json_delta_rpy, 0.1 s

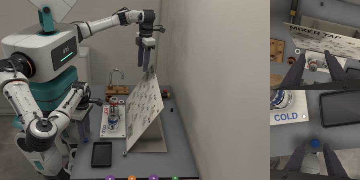R 267 -112 49, 0 0 -100, 7 -100 0, 45. L 455 212 291, -3 -3 -100, 65 -76 0, 52. Base. Camera 723 -858 840, -23 81 -53, 96 29 3

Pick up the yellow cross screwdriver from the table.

{"left": {"position": {"x": 7.6, "y": 22.1, "z": 3.0}, "rotation": {"roll": -0.3, "pitch": 0.6, "yaw": -5.8}}}
